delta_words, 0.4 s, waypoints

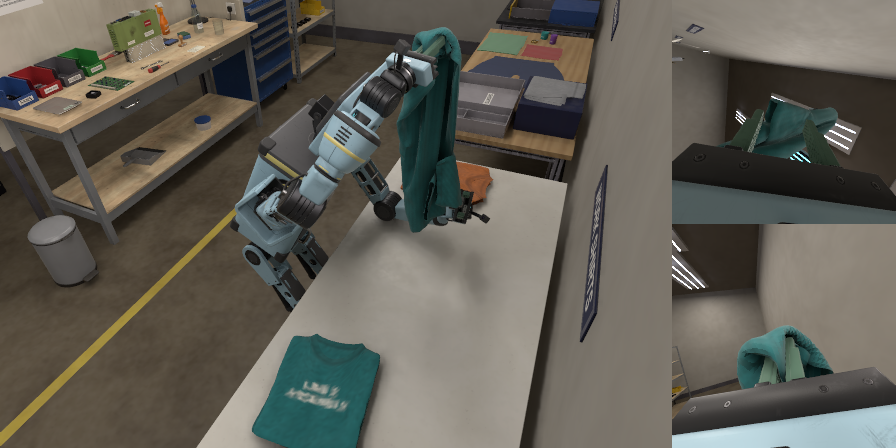R 225 372 1106, 68 -34 65, 69 -1 -72, 6. L 378 913 1180, -21 -67 -71, 28 -74 62, 56. Base. Camera 2013, -2 64 77, 100 3 0

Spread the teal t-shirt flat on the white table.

R right 0 tipaway 0 open 1 L left 24 down 6 near 7 tipnear 2 cw 4 tipright 3 B500500500
